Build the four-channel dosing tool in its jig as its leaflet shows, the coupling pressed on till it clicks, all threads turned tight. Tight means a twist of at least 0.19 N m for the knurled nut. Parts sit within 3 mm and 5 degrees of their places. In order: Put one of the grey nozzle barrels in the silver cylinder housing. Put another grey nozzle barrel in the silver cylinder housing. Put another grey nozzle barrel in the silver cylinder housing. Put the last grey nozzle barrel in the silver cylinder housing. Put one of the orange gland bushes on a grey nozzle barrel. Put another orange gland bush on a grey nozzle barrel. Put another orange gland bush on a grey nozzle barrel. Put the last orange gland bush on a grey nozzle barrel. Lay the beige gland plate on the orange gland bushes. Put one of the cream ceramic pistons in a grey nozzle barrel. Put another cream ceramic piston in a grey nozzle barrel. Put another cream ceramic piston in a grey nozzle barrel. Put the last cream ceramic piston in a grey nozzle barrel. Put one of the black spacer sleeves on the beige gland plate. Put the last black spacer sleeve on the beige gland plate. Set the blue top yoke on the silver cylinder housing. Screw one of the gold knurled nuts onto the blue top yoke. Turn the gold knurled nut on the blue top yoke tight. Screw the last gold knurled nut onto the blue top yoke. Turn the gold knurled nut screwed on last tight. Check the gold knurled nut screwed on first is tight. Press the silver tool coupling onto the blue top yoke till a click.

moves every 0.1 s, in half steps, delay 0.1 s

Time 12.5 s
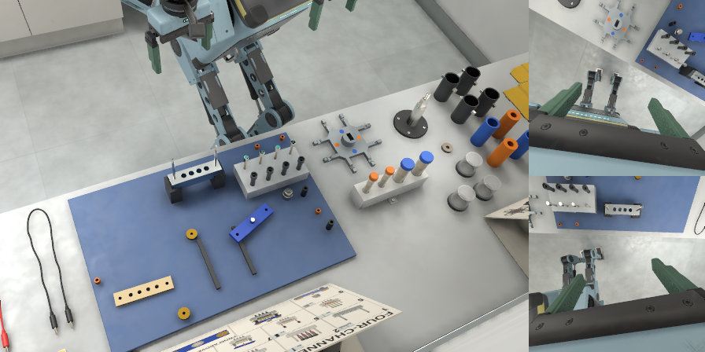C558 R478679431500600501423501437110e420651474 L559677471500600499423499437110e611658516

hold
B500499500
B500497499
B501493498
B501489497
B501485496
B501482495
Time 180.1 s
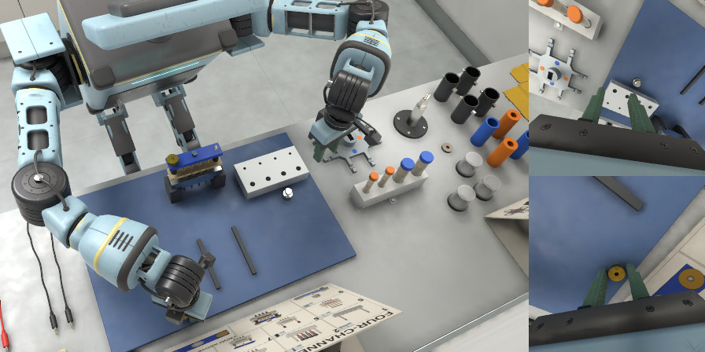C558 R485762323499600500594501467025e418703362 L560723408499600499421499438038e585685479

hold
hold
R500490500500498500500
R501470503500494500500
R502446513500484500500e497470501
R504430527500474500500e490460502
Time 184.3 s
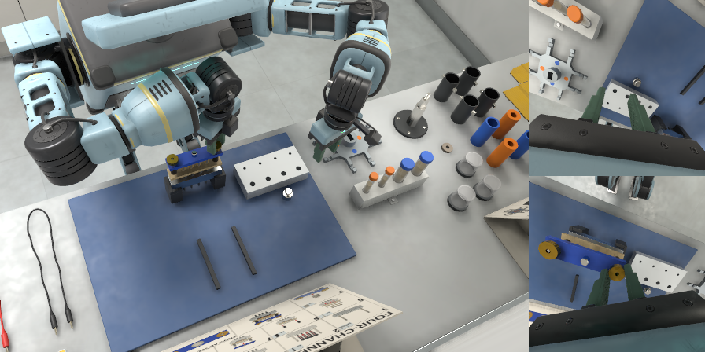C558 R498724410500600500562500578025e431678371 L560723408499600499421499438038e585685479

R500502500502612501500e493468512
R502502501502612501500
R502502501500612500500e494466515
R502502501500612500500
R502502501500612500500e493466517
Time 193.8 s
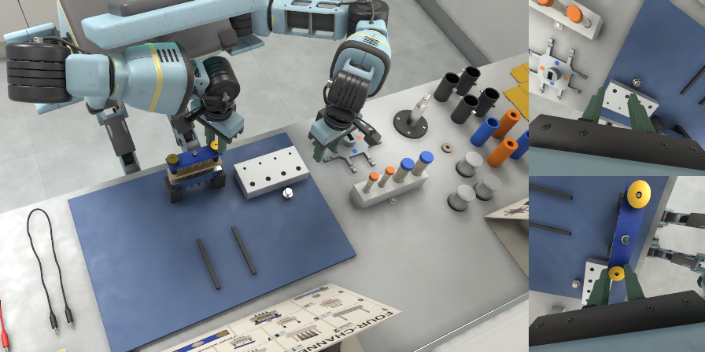C558 R498724409500600500423500564024e425649389 L560723408499600499421499438038e585685479

R500502500502500501510
hold
hold
hold
R500498500500494500500
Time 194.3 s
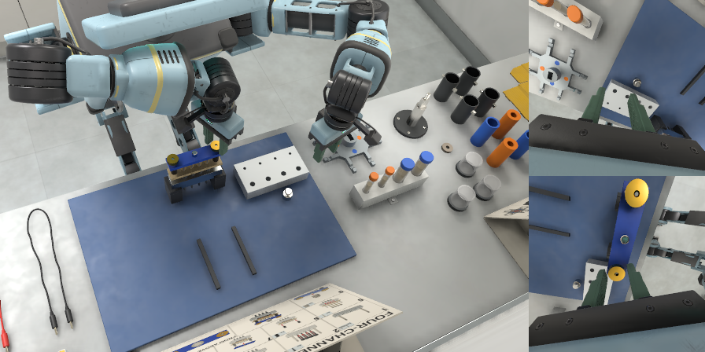C558 R498725409500600501424499565034e426649388 L560723408499600499421499438038e585685479

R500498500500460500500e503542463
R500500500500420500500e510588429
R499502497498400499500e517608425
R500500496498396499500
R501500498500396500500
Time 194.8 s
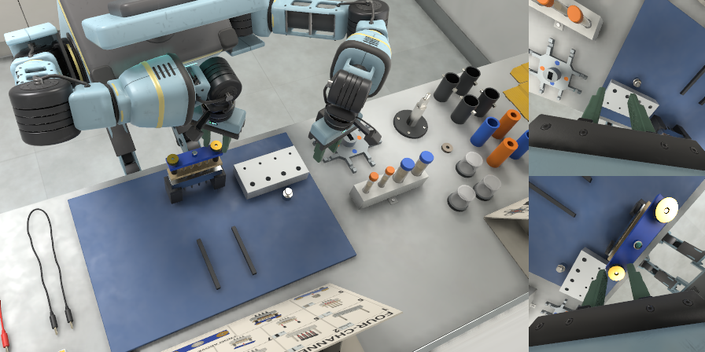C558 R498725410500600500402499521034e427664377 L560723407499600499421499438038e585685479

R500500500500396500500
R500502500500396500500e506526489
R500500500500396500500
R500500500500396500500e506518494
R500500500500394500500e505514496
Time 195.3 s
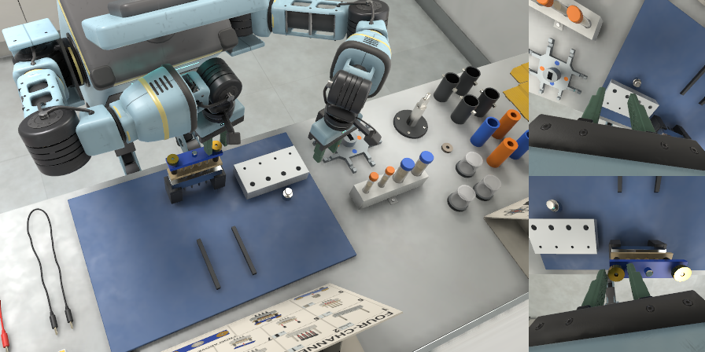C558 R498725409500600501427500431034e429674372 L560723408499600499421499438038e585685479

R500500500500394500500
R500500500498396499500e507522495
R500502500500396500500
R498500499500394500500
R500500500500394500500e507524495
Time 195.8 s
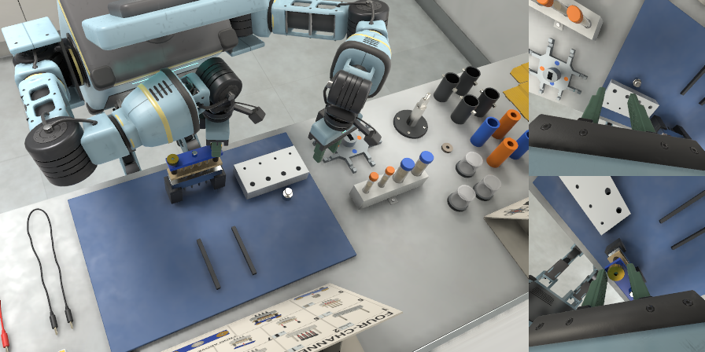C558 R498725409499600500516500401034e431680371 L560724408499600499421499438038e585686479

R500500500498396499500
R500500500498396499500e506520497
R500500500500394500500e500500500
R500500500500396500500e497492501
R500500500500396500500
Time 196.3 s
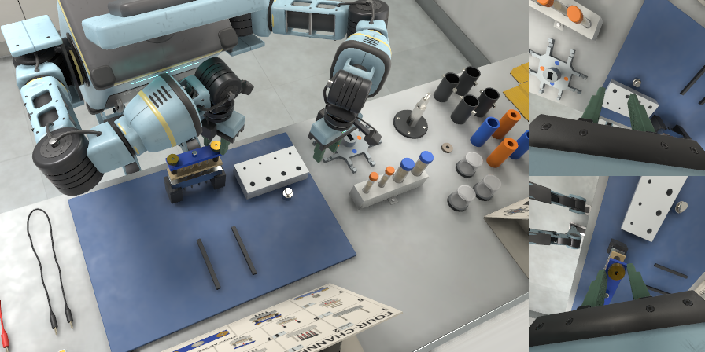C558 R498725409500600500591500458034e432685370 L560723408499600499421499438038e585685479

R500500500500394500500e499494502
R500502500500394500500e496488503
R498500499500396500500
R500500500500396500500e500500500
R500500500500394500500e497492501
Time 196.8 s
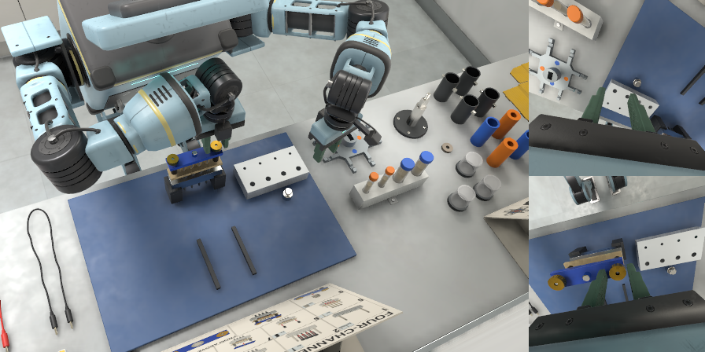C558 R498725409499600501586500551034e432685370 L560723408499600499421499438038e585686479

R500498500498394499500
R500500500500396500500e502514496
R500502500500400500500e501508498
R500500500500434500500
R500500500500474500500
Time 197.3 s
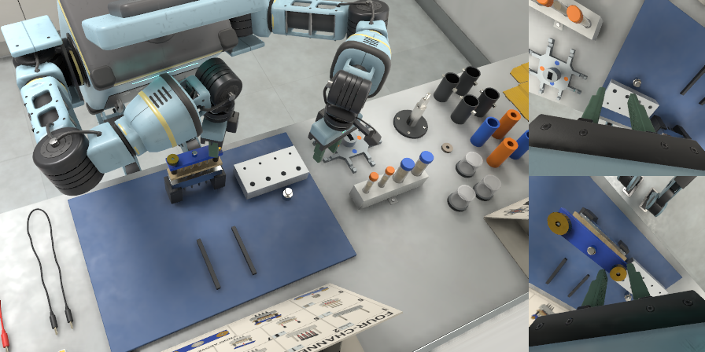C558 R498725409499600500507500600034e433685370 L560724408499600499421499438038e585686479

hold
hold
R500500500500500500466
hold
hold
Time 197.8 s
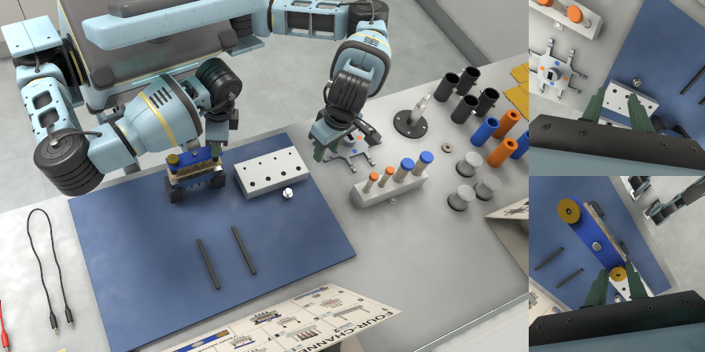C558 R498725409499600500496500600025e433686370 L560723408499600499421499438038e585686479

hold
R500500500500506500500
R500500500500540500500
R500500500500580500500e493484501
R500502500500600500500
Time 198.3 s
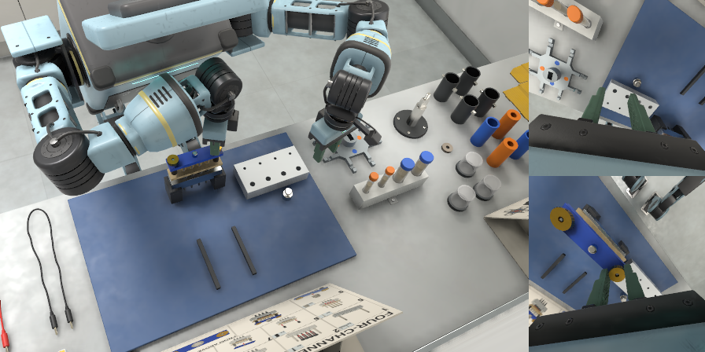C558 R498725409499600500516500599025e433685370 L560723408499600499421499438038e585686479

R500502500500606500500e489474503
R498502499500606500500
R499502497501606498500e488472505
R499502497500606500500
R499502497500606500500
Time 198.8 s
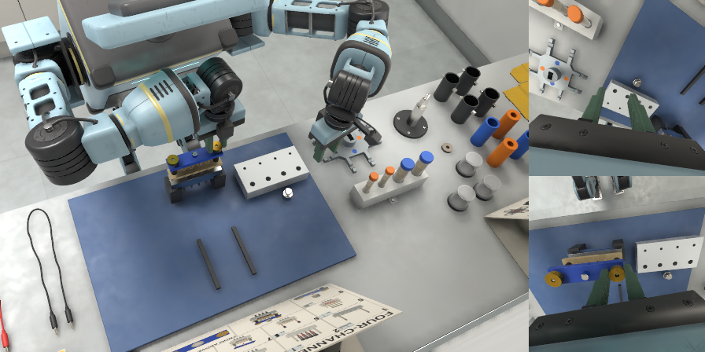C558 R498725409499600500590500543024e431679371 L560723408499600499421499438038e585685479

R498500499500606500500e490476506
R498500499500606500500
R497500496500604500500e490470511
R497502496500604500500
R496502498500606500500e491468513
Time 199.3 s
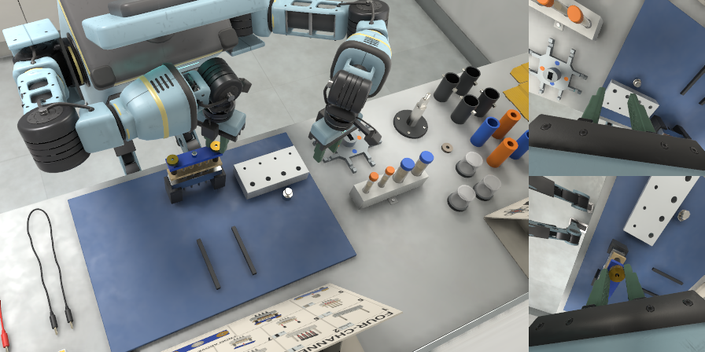C558 R498725409500600501586501449024e429672373 L560724408499600499421499438038e585685479

R496502498499606502500
R496500498499606502500e493466517
R496500498499606502500
R496502498501606503500e497482510
R496502498501604503500e500492504
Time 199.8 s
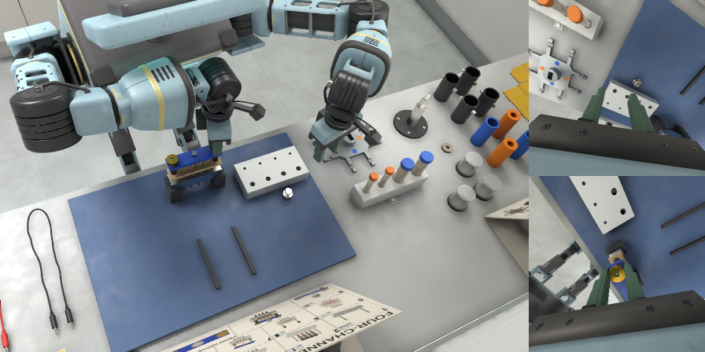C558 R498725409500600500505500400024e427664377 L560723408499600499421499438038e585685479

R496502498502604501500e499504497
R496500500502606501500
R496500500502606501500e498502499
R497500501500606500500
R498502499502606501500e501502498
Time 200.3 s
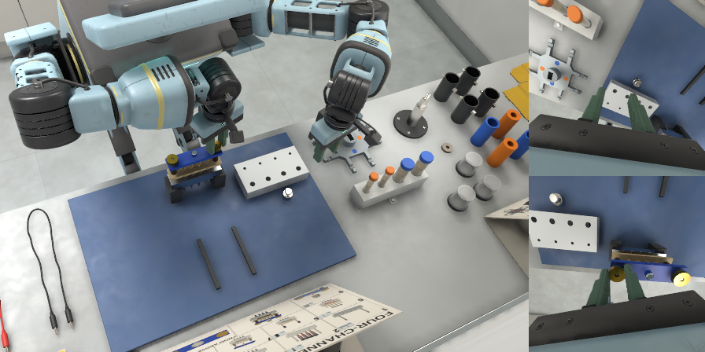C558 R498725409500600500420500439024e427663378 L560724408499600499421499438038e585685479

R498500499502606501500e501508494
R498500499502604501500e502506496
R499500502500604500500
R499500502500606500500
R499500502500602500500
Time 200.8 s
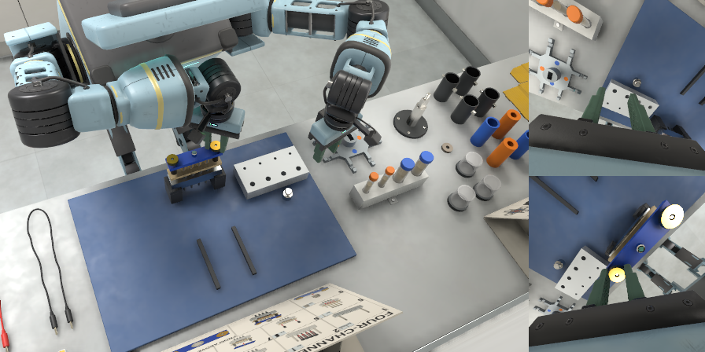C558 R497725409500600500405500532024e427662378 L560723407499600499421499438038e585685479

R502500501500566500500
R502500501500526500500
hold
hold
R502500501500498500510
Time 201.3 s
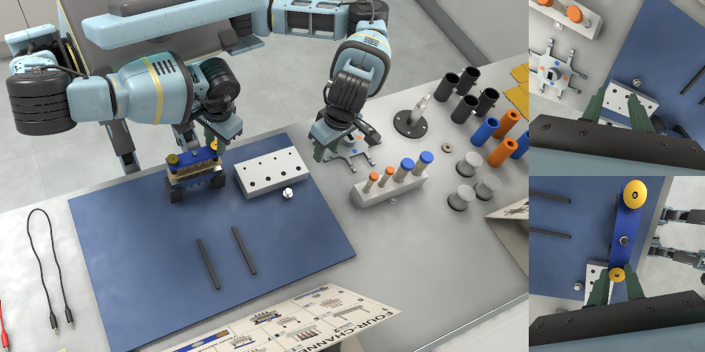C558 R497725409500600500425500566024e426658381 L560723408499600499421499438038e585685479

hold
hold
hold
R498500499502496501500
R498502499500460500500e503528481
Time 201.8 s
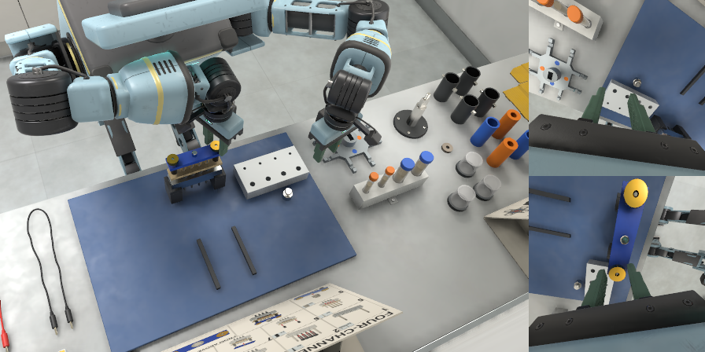C558 R498725409500600500425500566034e426658381 L560723408499600499421499438038e585685479

R500502500500418500500e510558464
R501500498500398500500e512566464
R499498497500394500500
R500500500500392500500
R500500500498392499500
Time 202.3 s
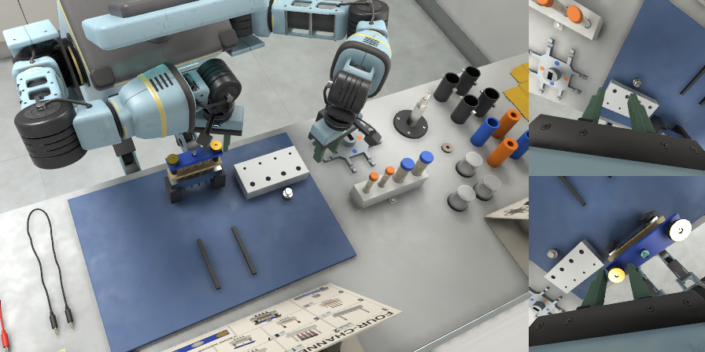C558 R497725409499600501400500493034e428670374 L560723408499600499421499438038e585685479

R500502500498392499500e507528490
R500500500500394500500e505514496
R500500500500392500500e504510497
R500500500500392500500
R500502500500392500500
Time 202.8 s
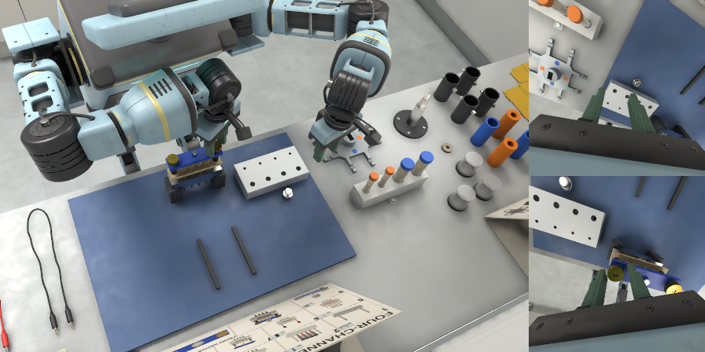C558 R498725409500600500452500412034e430676372 L560723408499600499421499438038e585685479

R500500500500392500500e509522496
R500500500498392499500
R500500500498394499500
R500502500499394502500
R501500498499392502500e508520497
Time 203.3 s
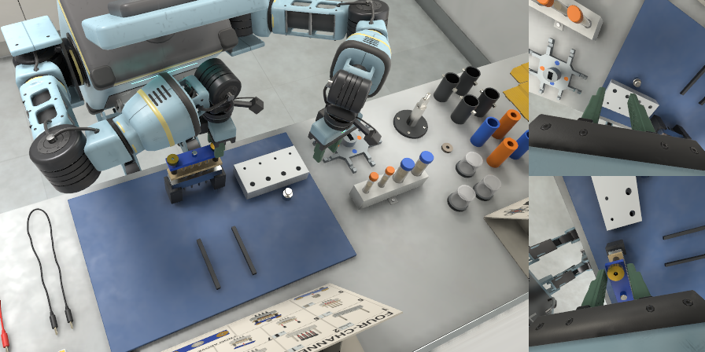C558 R498725409500600500547500412034e432683370 L560723408499600499421499438038e585685479

R500500500500392500500e497494501
R499500502500392500500e496492500
R500500500500392500500
R500500500500392500500e503508499
R500502500500392500500e498500499
